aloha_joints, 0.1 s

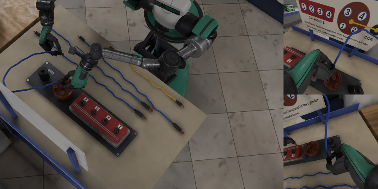R joints 107 67 -73 86 103 -76 66, 604 -281 134, -7 75 -66, 82 -33 -47, 4, tips 16 34 124, 16 62 126, 6 45 63, -10 43 55, -22 42 51. L joints 117 -2 -81 52 62 -72 113, 715 -123 181, 31 -60 -73, -77 -61 18, 2, tips 17 -35 124, 16 -59 126, 7 -45 63, -10 -43 56, -22 -42 51. Torso joints 153. Base. Camera 1101 449 1559, -37 -18 -91, -62 78 10
[2.044, -0.028, -1.414, 0.915, 1.081, -1.263, 1.976, 0.02, 0.017, -0.035, 0.124, 0.016, -0.059, 0.126, 0.007, -0.045, 0.063, -0.010, -0.043, 0.056, -0.022, -0.042, 0.051, 1.864, 1.162, -1.276, 1.507, 1.804, -1.319, 1.144, 0.04, 0.016, 0.034, 0.124, 0.016, 0.062, 0.126, 0.006, 0.045, 0.063, -0.010, 0.043, 0.055, -0.022, 0.042, 0.051, 0.153, 0.000, 0.000, 0.000]

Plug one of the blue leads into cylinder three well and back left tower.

[2.008, 0.016, -1.513, 1.023, 0.966, -1.154, 2.120, 0.00, 0.020, -0.064, 0.111, 0.021, -0.030, 0.112, 0.007, -0.045, 0.063, -0.011, -0.043, 0.056, -0.021, -0.042, 0.051, 1.812, 1.155, -1.293, 1.513, 1.787, -1.262, 1.139, 0.00, 0.016, 0.048, 0.119, 0.018, 0.046, 0.121, 0.006, 0.045, 0.063, -0.010, 0.043, 0.055, -0.021, 0.042, 0.051, 0.153, 0.000, 0.000, 0.000]
